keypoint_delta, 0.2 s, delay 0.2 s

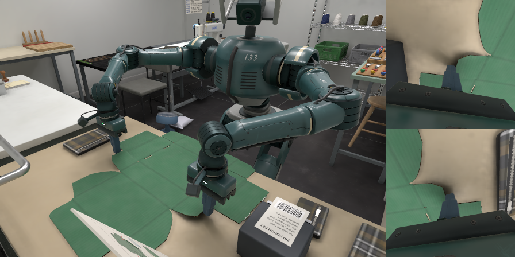R -274 474 745, 5 100 -3, -74 6 67, 0. L 32 473 460, -4 100 4, -73 -6 68, 0. Base. Camera 501, -1 47 88, 100 1 0

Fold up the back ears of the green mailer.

R507494494499500499499500499 L493495507500500499500500499 B500500500
